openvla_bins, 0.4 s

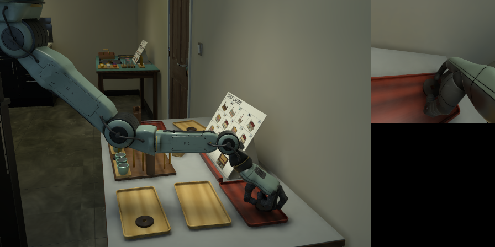R 263 281 1181, 4 91 41, 90 15 -42, 30, tips 21 22 132, 21 90 132, 8 53 80, -13 50 72. Base. Camera 648, 2 -95 -31

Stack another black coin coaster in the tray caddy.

92 99 160 129 102 120 34 128 129 128 128 127 128 128 129 126 128 128 126 128 128 128
